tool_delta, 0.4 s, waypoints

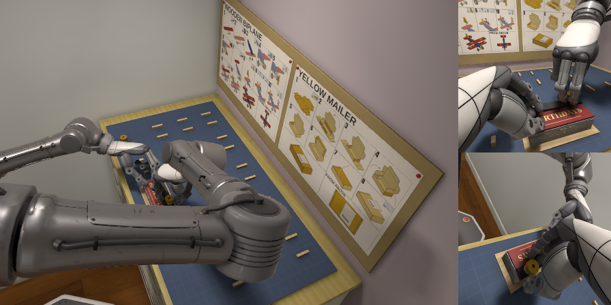R -110 797 612, 2 100 0, -88 1 48, 31, tips 15 27 134, 26 74 135, 7 74 135, -10 44 71. L -183 805 684, 45 76 -46, -87 25 -43, 8, tips 17 -39 134, 26 -63 135, 7 -63 135, -11 -44 72. Base. Camera 868, 5 70 71, 100 -7 0

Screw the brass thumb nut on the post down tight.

R500504498498500402500t500500500m500501500r500500500 L497502504500500500509t498510502i500500500m500499500r500500500 B500500500
